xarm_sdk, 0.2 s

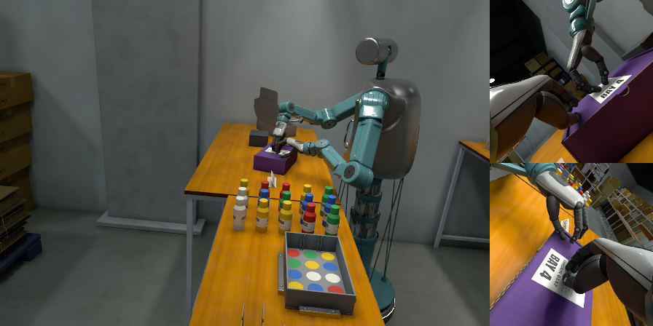R 472 70 88, 1 0 -100, 10 99 0, 10, tips 16 39 120, 21 61 123, 4 67 123. L 431 156 94, 66 -9 -74, -73 11 -67, 12, tips 15 -36 123, 21 -63 125, 4 -63 125. Base. Camera -8 1818 658, 33 -88 -34, -93 -37 6
right.set_servo_cartesian([471.6, 69.6, 88.3, 179.9, 0.3, 174.1])
right.set_gripper_position(90)
right.move_thumb(16.2, 38.7, 120.4)
right.move_index(20.8, 61.3, 122.7)
right.move_middle(4.2, 66.6, 123.1)
left.set_servo_cartesian([431.4, 156.0, 93.5, -137.9, 0.1, -98.2])
left.set_gripper_position(106)
left.move_thumb(15.4, -36.0, 123.1)
left.move_index(21.4, -62.9, 125.2)
left.move_middle(3.9, -63.0, 125.4)
base.move(0.0, 0.0, 0.0)

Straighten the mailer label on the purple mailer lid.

right.set_servo_cartesian([452.1, 69.3, 85.3, 180.0, -0.1, 174.1])
right.set_gripper_position(286)
right.move_thumb(15.0, 22.7, 124.4)
right.move_index(20.7, 71.3, 125.7)
right.move_middle(4.2, 71.8, 125.6)
left.set_servo_cartesian([432.6, 156.1, 87.8, -138.2, 0.2, -98.0])
left.set_gripper_position(222)
left.move_thumb(14.4, -22.5, 126.1)
left.move_index(21.4, -63.0, 124.8)
left.move_middle(3.9, -62.9, 125.4)
base.move(0.0, -0.3, 0.0)
